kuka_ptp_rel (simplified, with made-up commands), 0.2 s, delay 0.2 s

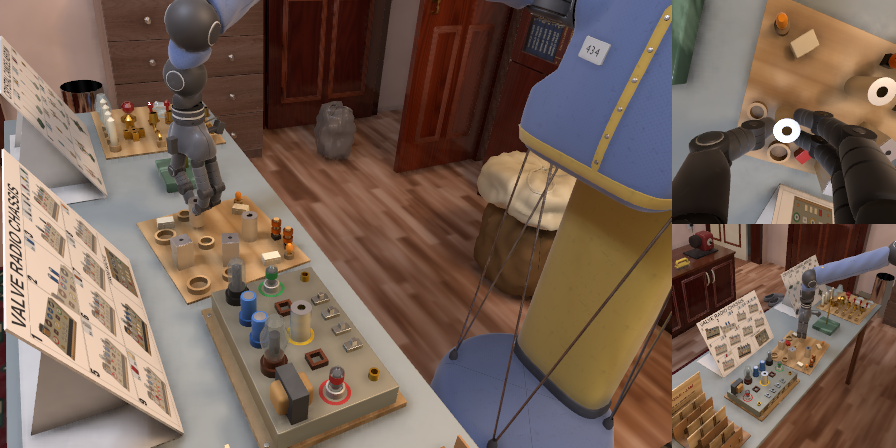R joints 104 35 -123 82 -67 14 24, 883 -326 74, 0 -1 -100, -39 92 -1, 20, tips 0 -21 176, 15 21 178, -15 22 178. Torso joints 691. Base. Camera 1089 617 651, -42 -72 -55, -89 46 8

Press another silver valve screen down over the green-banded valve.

PTP_REL {A1 1.63, A2 -1.18, A3 1.37, A4 1.96, A5 -1.60, A6 0.62, A7 2.78}
GRIP(5.2)
SET_index({index_x 0.0, index_y -1.0, index_z 0.0})
